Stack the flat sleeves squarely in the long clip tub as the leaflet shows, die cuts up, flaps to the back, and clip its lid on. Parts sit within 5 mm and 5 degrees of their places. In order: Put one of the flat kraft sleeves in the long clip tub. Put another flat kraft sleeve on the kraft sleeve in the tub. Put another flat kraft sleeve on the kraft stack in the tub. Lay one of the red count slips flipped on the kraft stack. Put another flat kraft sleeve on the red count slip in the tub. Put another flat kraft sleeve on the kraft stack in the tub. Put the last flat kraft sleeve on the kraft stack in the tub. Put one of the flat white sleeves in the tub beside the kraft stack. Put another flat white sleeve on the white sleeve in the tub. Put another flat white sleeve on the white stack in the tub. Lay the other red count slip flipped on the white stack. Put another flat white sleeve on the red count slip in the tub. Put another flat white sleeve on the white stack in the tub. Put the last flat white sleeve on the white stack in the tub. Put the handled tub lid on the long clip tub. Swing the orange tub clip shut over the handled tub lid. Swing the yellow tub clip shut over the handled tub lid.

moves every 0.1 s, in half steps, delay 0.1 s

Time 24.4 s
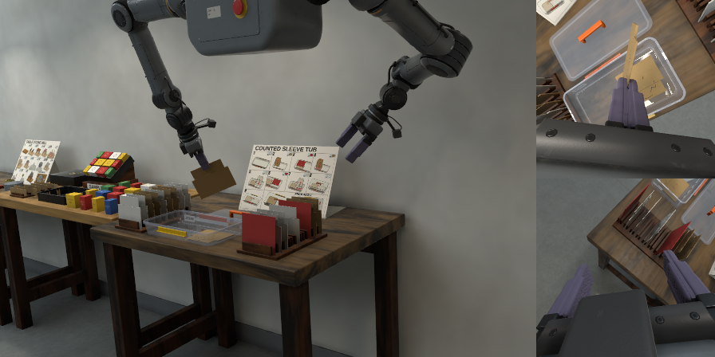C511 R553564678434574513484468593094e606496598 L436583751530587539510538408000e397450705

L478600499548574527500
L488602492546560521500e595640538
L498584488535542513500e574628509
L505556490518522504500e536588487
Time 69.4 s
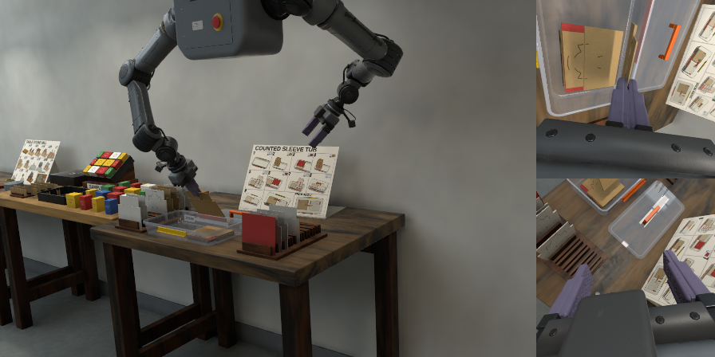C511 R530564765434574512482468593094e584496685 L429607753537581546550441564000e378497771

L511512490e501528446
L503506497506500498500
hold
hold
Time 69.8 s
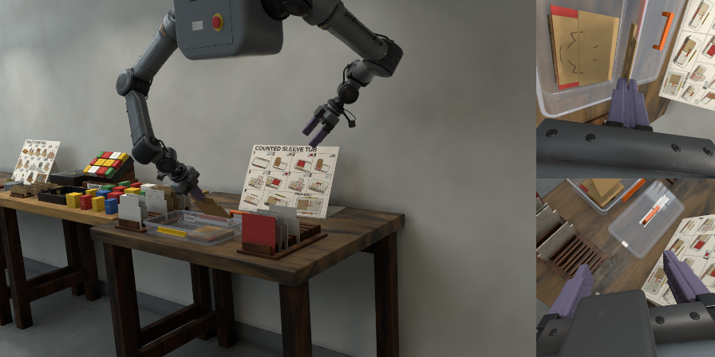C511 R530564765434574513482468593094e584496685 L432610751541575553547433558000e378506759

L502502499
L500518500
L500536500499500498500
L500544500
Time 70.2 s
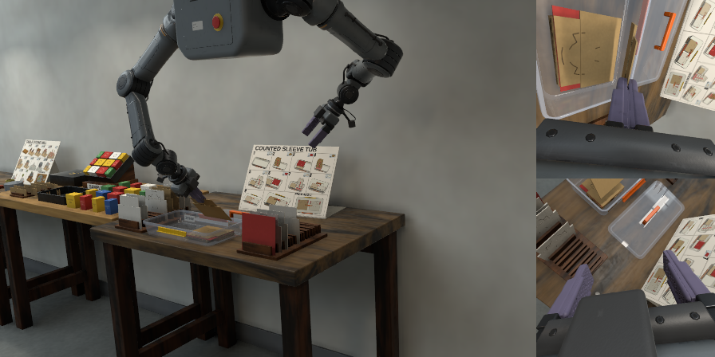C511 R530564765434574513482468593094e584496685 L432612750541574553546433558000e379507758

L498542501
L498532501
L500520500500502500526
L500510500
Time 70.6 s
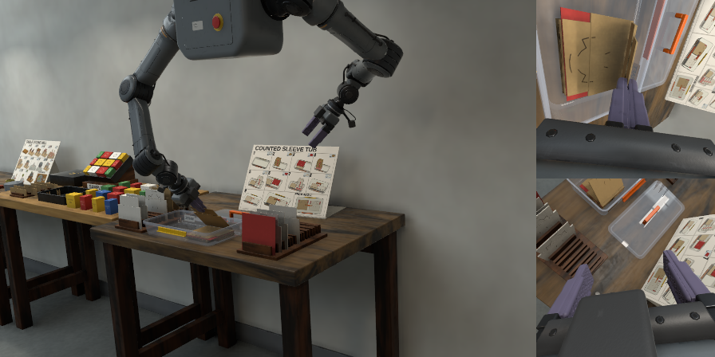C511 R530564765434574513482468593094e584496685 L432620751542574553546433558000e382511754

L500502500500500500500
L500500500
hold
hold
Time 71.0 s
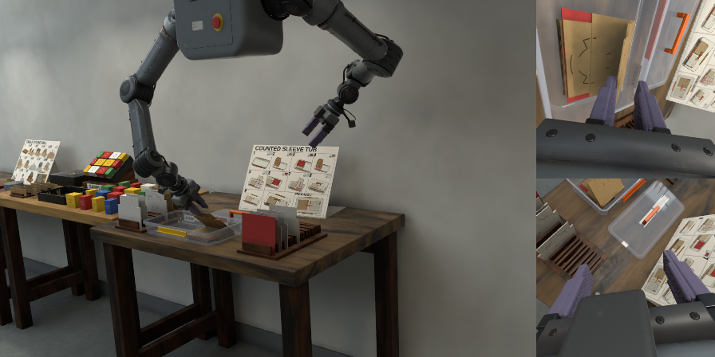C511 R530564765434574513482468593094e584496685 L432621751542574552546433558026e382511753

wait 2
L488522485
L477544472
L478550470493500505500
L484546480487500511500
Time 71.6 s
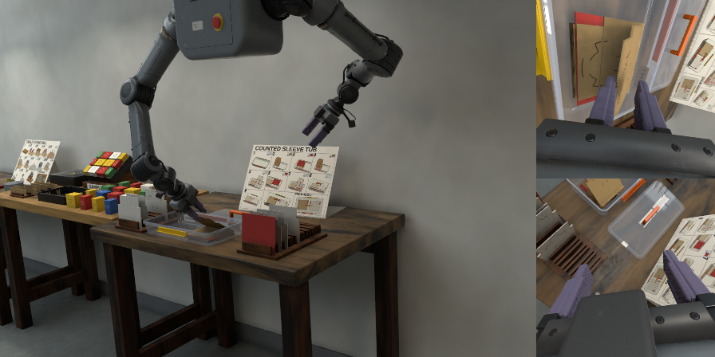C511 R530564765434574513482468593094e584496685 L429626748542574552546433558026e384514749

L492542495479500518500
L496540495470500524500
L498532501467500527500
L497520499468500524500
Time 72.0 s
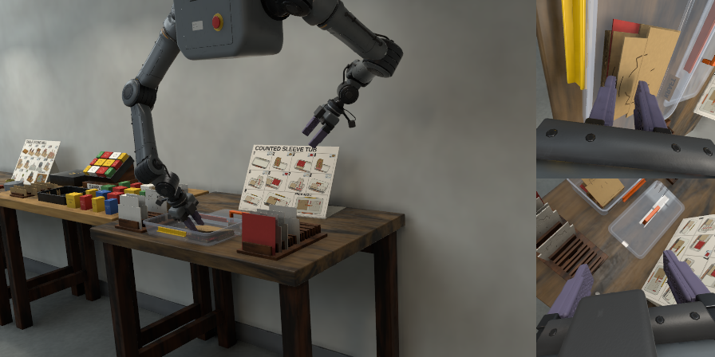C511 R530564765434574513483468593094e584496685 L427636745532586540553448567026e385514752

L496490495480500516500
L491464493492500507496e485472535
L484452508493500505500
L477450536489500506500
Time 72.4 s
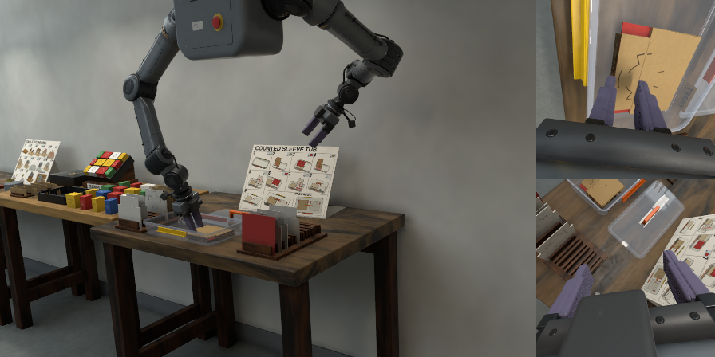C511 R530564765434574513483468593094e584496685 L426634744521594527559466573026e383509762

L461452574488500509506
L447454600488500509500
L438454615488500509500
L434454620488500509500
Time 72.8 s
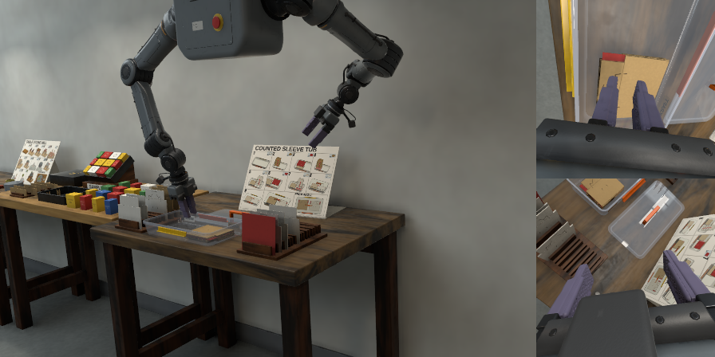C511 R530564765434574513483468593094e584496685 L418624758515597519560475576022e378493778

L432454623488498509500
L434454620486498509500
L434458620486500509500
L432462621488500509500
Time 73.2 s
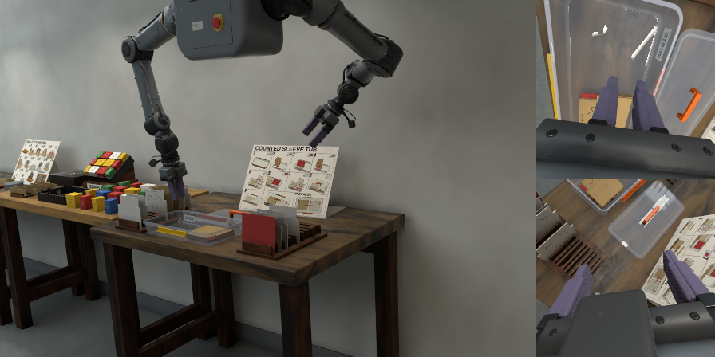C511 R530564765434574513483468593094e584496685 L403613785508599511561486578022e378472791

L432474621488500509500
L434488622488500509500
L437496617488498509500
L441498607488498509500
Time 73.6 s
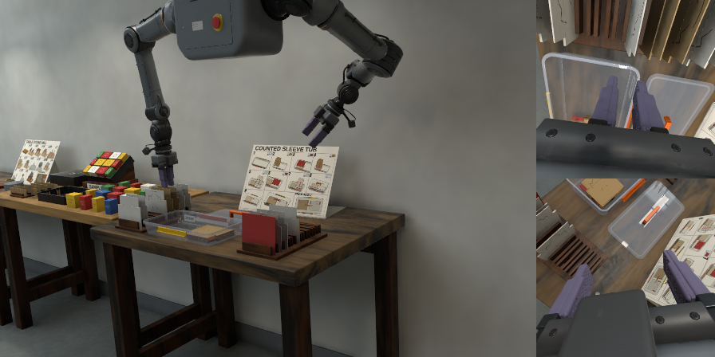C511 R530564765434574513483468593094e584496685 L388608812502600502561498579022e380464795

L457500580492500507500
L474500550496500506500
L487502522
hold
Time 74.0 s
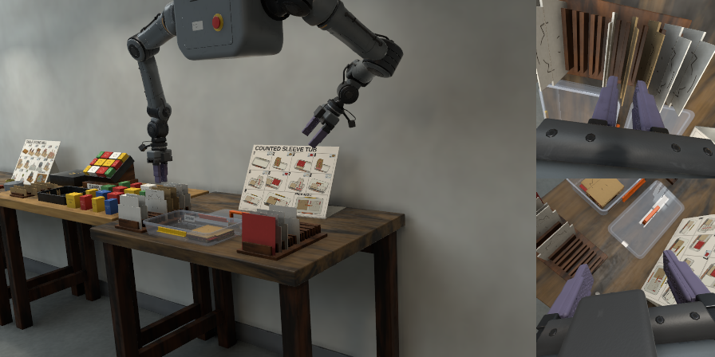C511 R530564765434574513482468593094e584496685 L378607830497600495561506579022e383472796

hold
hold
hold
L497520499
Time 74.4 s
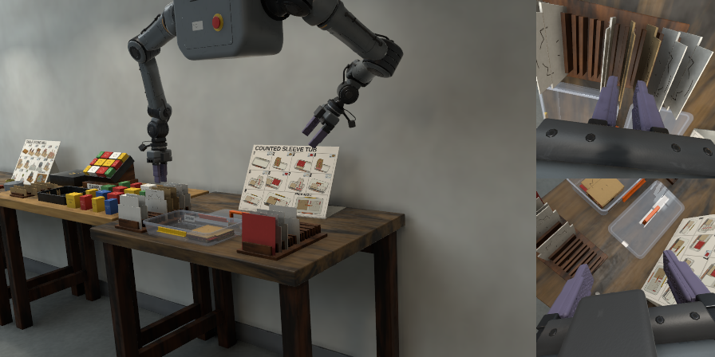C511 R530564765434574513482468593094e584496685 L378607831496600495561506579022e383472796

L497540499
L500544496
L497534499
L496520500
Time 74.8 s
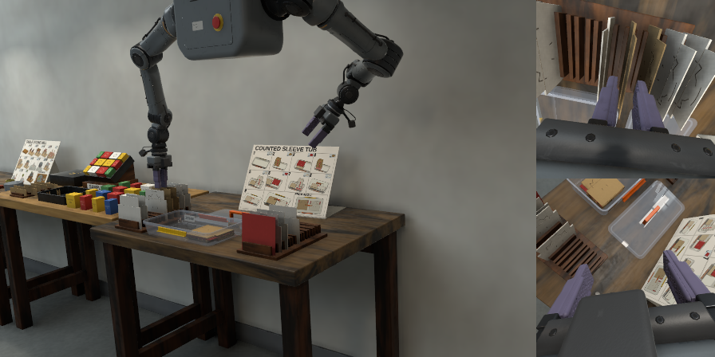C511 R530564765434574512482468593094e584496685 L378614830497600495561506579022e385480794

hold
hold
L500500500500500500478
L502500499
hold
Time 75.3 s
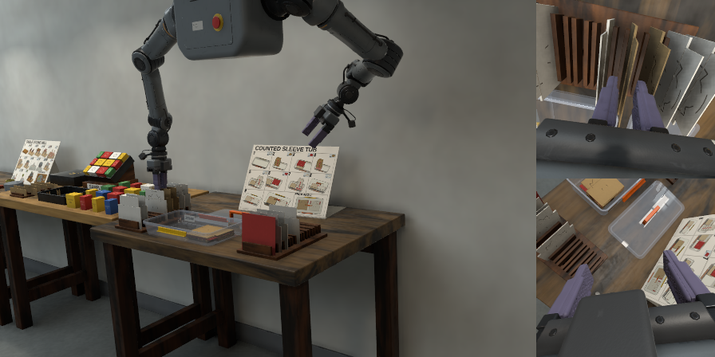C511 R530564765434574513482468593094e584496685 L377617830496600495561506579022e386482794

hold
hold
hold
hold
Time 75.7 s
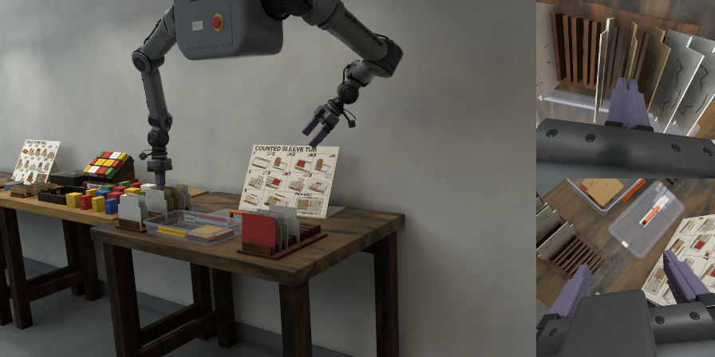C511 R530564765434574513482468593094e584496685 L377617830496600495561506579001e386482794

hold
L501476502
L504452500
L513430495
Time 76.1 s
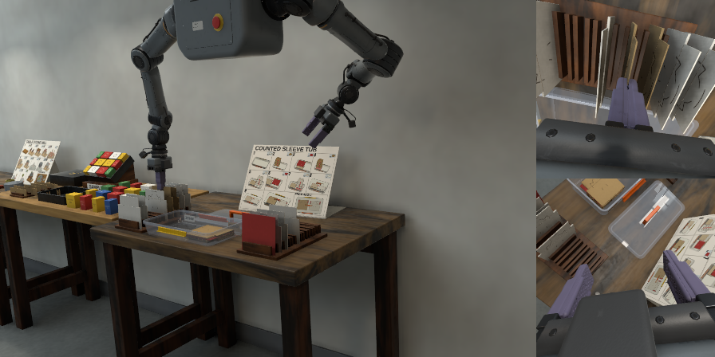C511 R530564765434574513483468593094e584496685 L378613830496600495561506579000e385480794

L535424479
L565448457
L590480433
L604498417499500498500
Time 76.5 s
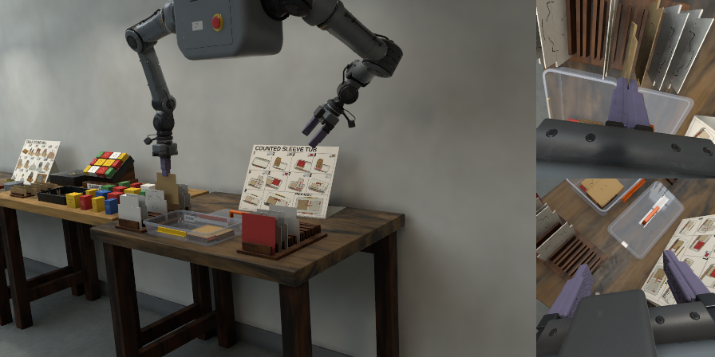C511 R529564765434574513483468593094e584496685 L388600824496600496561506579000e381463797

L602500411503500497500
L591500400513500489500
L579502386523502481500
L565506382528502477500
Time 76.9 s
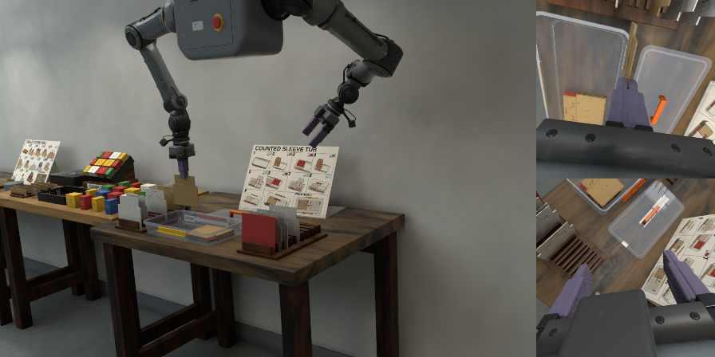C511 R530564765434574513482468593094e584496685 L409600802502600503561497579000e381460797

L555508388531500474500
L549510390531500474500
L547512391531502474500
L548516393533502475500e470620402
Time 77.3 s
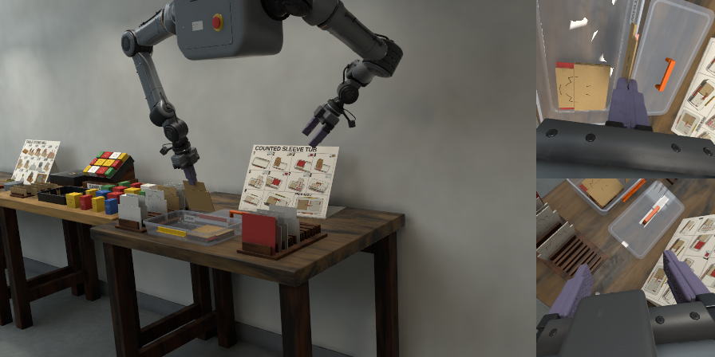C511 R530564765434574512482468593094e584496685 L422602778520595524558469575000e378469792

L543524392537500474500
L537532393539500473500
L527530418532502477500
L512522451522502485500
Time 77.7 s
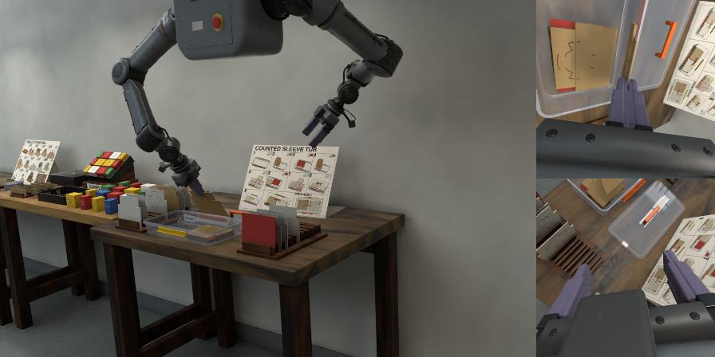C511 R530564765434574512482469593094e584496685 L431607754537580546549441564000e374496766

L500512483514502493500
hold
L499500498
L500500500500500500500
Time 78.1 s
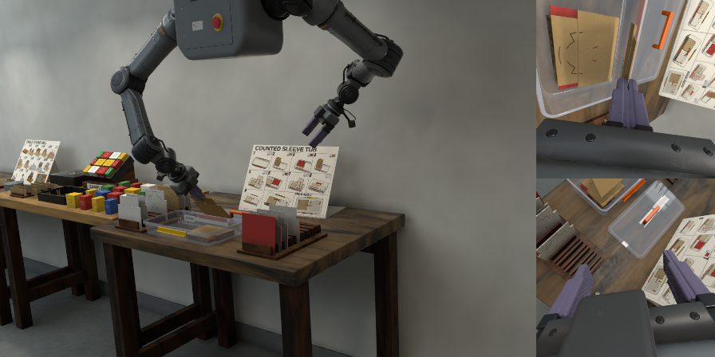C511 R530564765434574513482468593094e584496685 L432609751542574552546433558000e375504755

hold
hold
L500518500
L499534498
L501540497
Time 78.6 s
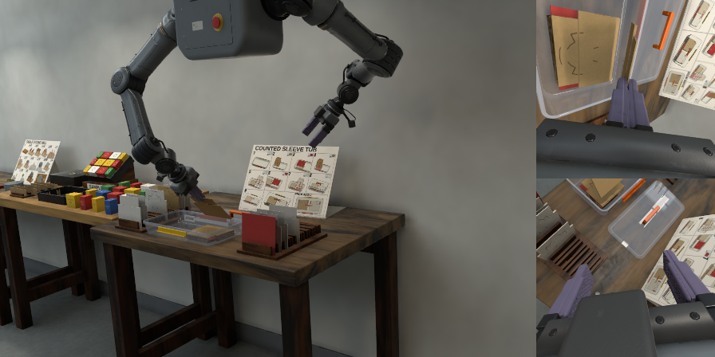C511 R530564765434574513483468593094e584496685 L432611751542574552547433558000e376504754

L500538500
L498530501500498500500
L498520501500498500526
L499510498498500501500
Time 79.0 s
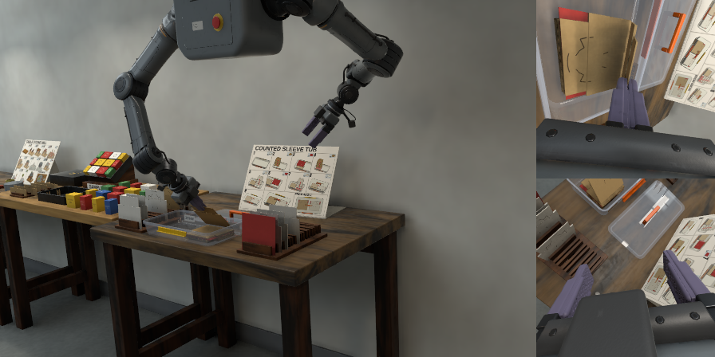C511 R530564765434574513482468593094e584496685 L432619751542574553546433558000e379509750

hold
hold
hold
hold
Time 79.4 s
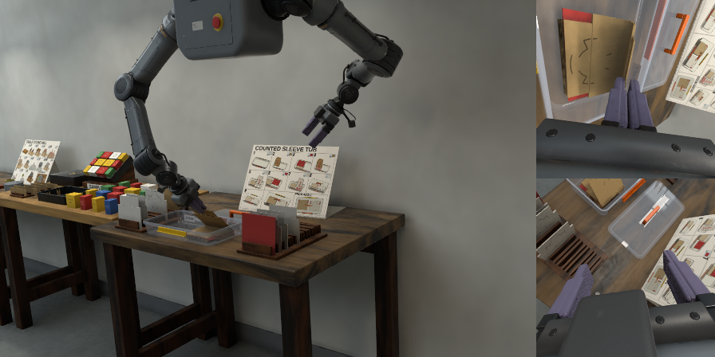C511 R530564765434574513482468593094e584496685 L431620750541574552546433558013e379509750

hold
hold
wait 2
L488526485
L477550472
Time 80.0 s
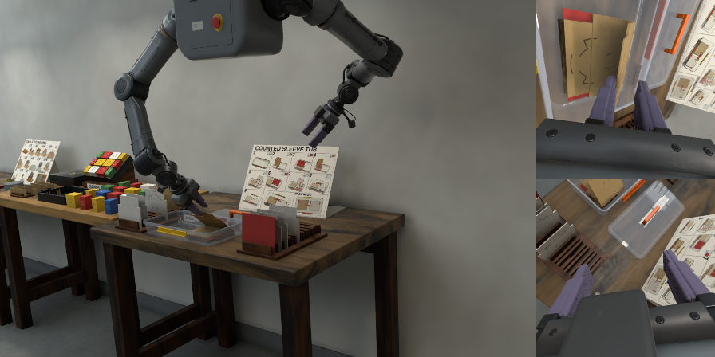C511 R530564765434574513483468593094e584496685 L431621750542574552546433558026e379509750

L480552469493500505500
L485546482487500511500
L492544495479500518500
L498542494470500524500
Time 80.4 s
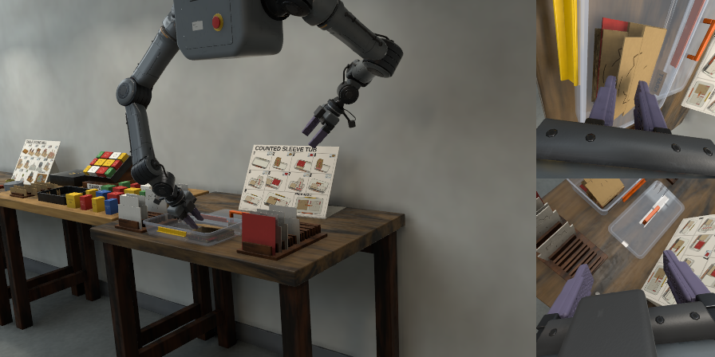C511 R530564765434574513482468593094e584496685 L427632745537580547550440563026e382513744

L500530500468500524500
L498514501470500524500
L494488496480500516500
L491464493492500507496
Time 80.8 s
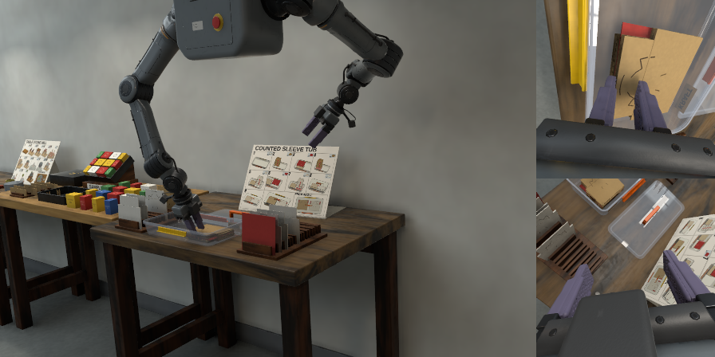C511 R530564765434574513483468593094e584496685 L427637745522593529558464573026e382511754

L485454506493500505500e482462543
L482456532491500505500
L471460572490500508506
L460462594488500509500
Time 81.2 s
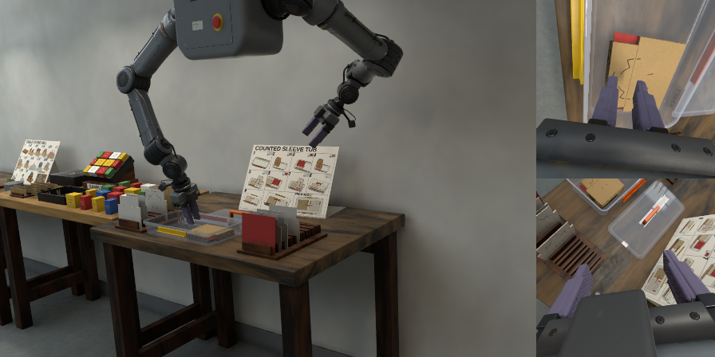C511 R530564765434574513483468593094e584496685 L423628749518596523559471575022e378502764

L450460608490500508500
L448460613489498506500
L450462612488498507500
L450462614488500509500
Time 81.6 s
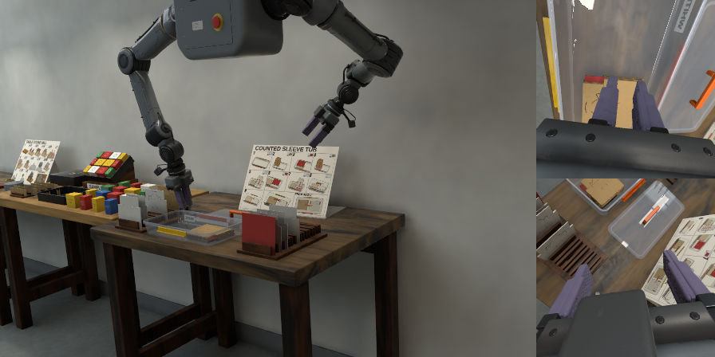C511 R530564765434574513483468593094e584496685 L412619772512598515560480578022e376485781

L448462613490500508500
L446462614490500508500
L448466613488500509500
L450472612488500509500
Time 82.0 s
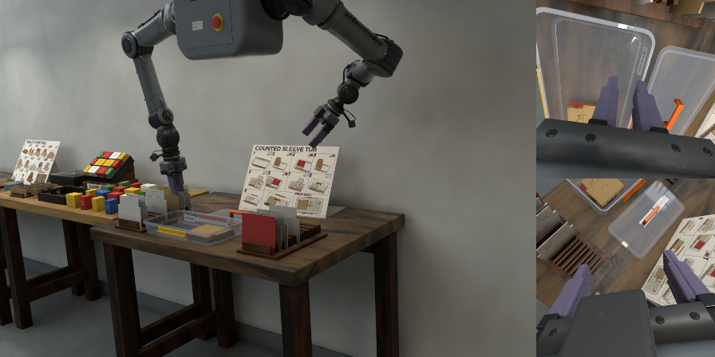C511 R530564765434574513483468593094e584496685 L401611798506600508561490579022e378469792

L449482610490500508500
L448492613490498508500
L451498610490498508500
L454500600490500508500
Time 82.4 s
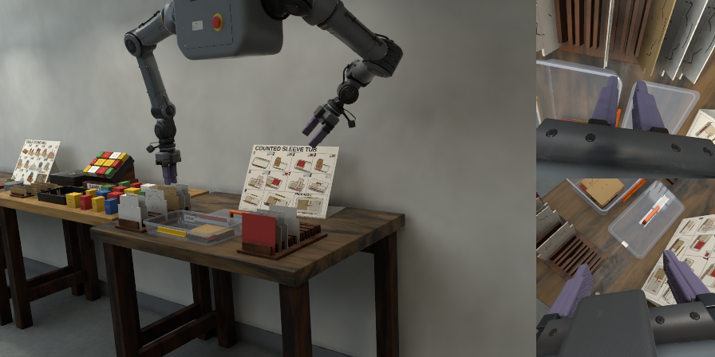C511 R530564765434574513483468593094e584496685 L389607823500600500561500580022e380467795

L466500574494500507500
L481500546497500503500
L491502521
L496502506499500503500
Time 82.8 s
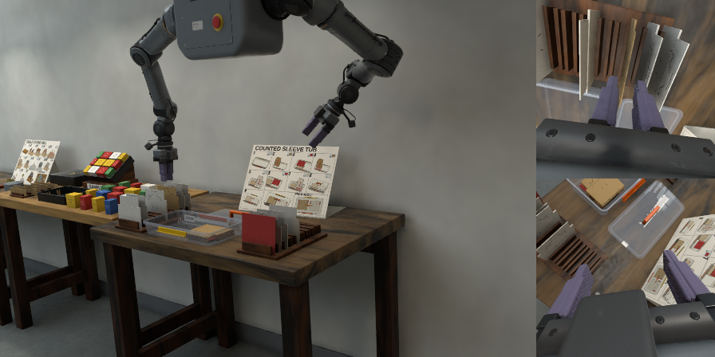C511 R530564765434574513482468593094e584496685 L383607837497600495560506580022e385476795

hold
hold
hold
hold
L497520499
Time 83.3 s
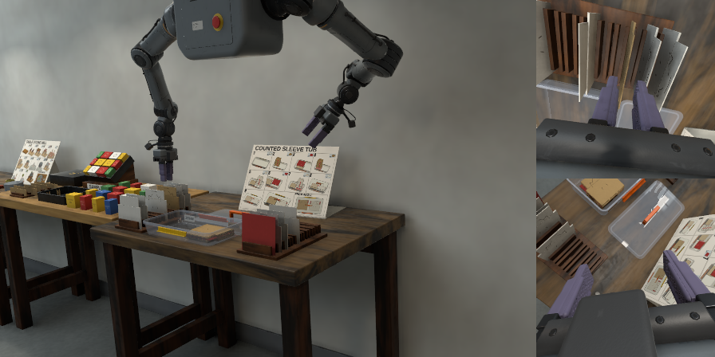C511 R530564765434574513482468593094e584496685 L383608837496600495560507580022e385478796

L495540498502500499500
L499544496
L498534501
L498520501
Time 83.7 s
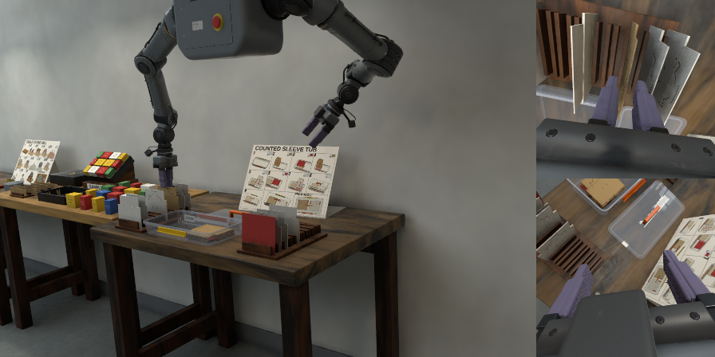C511 R530564765434574512482468593094e584496685 L382615837497600495560506580022e388484794

hold
L500500500
L501498502500500500478
hold
L500500500
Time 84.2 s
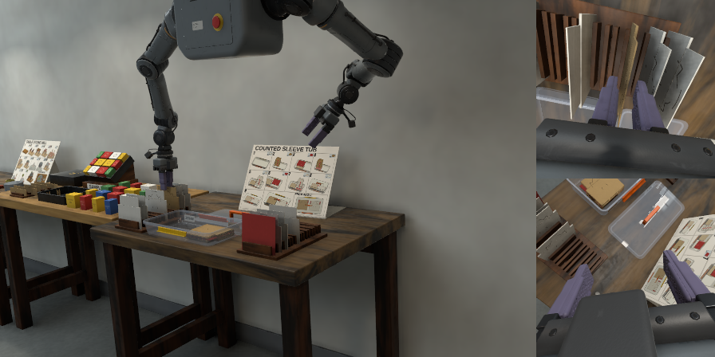C511 R530564765434574513482468593094e584496685 L382617837496600495560506580022e390487794

hold
hold
hold
hold
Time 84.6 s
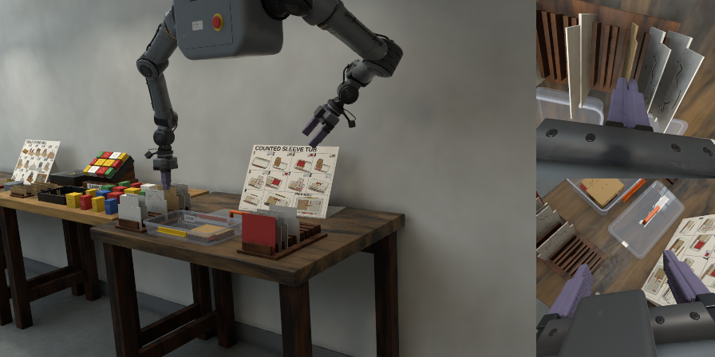C511 R530564765434574513482468593094e584496685 L382617837496600495560506580000e390487794

hold
L501478502
L503450501
L512412498503498501500
L527388486502492499500
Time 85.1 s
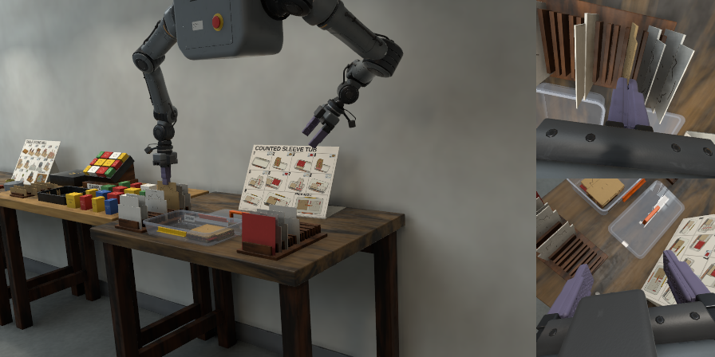C511 R530564765434574513482468593094e584496685 L383609837496600496560506580000e387481795

L542388463505474496500
L556400439508456493500
L565426416510436488500e510380509
L565454406513416484500e502420495
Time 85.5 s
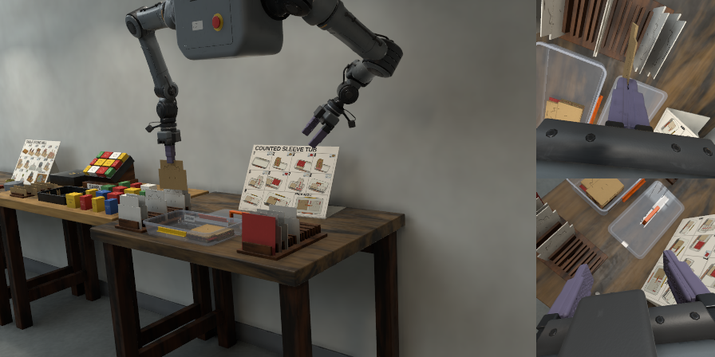C511 R530564765434574513483468593094e584496685 L393586827499600501539499592000e382449799

L566476397511406479500e497454491
L566486395510404475500e498480494
L564488397509404473500
L564488397506406470500
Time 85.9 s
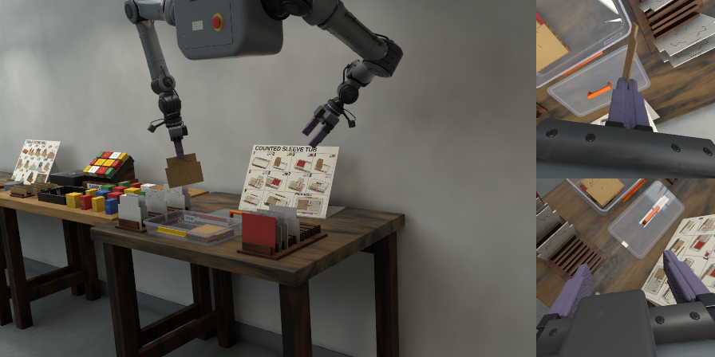C511 R530564765434574513482468593094e584496685 L407580805510598514469490594000e382437798

L567490399503408467500
L567494399500410464500
L567498399498410460500
L565502399497412456500
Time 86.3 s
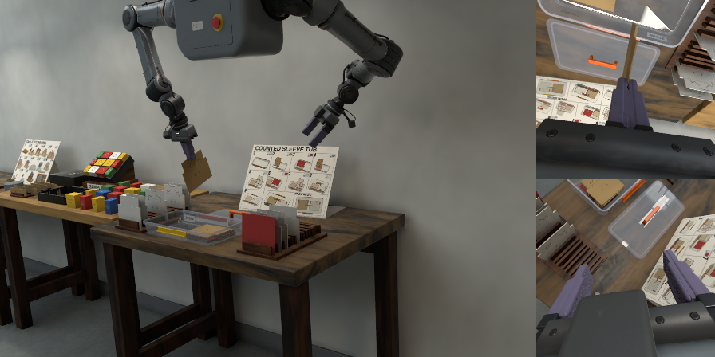C511 R530564765434574513482468593094e584496685 L422578782521594526414505551000e380446797

L562516403494414455500
L555534407493416452500
L537560422492418450500
L512586440489418447500
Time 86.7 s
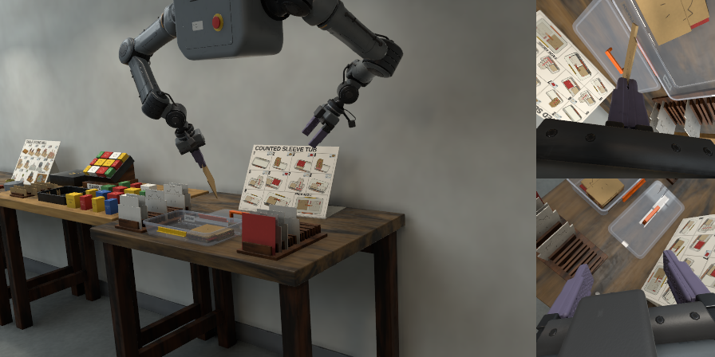C511 R530564765434574512482468593094e584496685 L434583761531587539409539487000e376478786

L496598459489428447500
L486600469491442452500e504574407
L485580476493462464500e501552416
L486552484499480479500e498530437
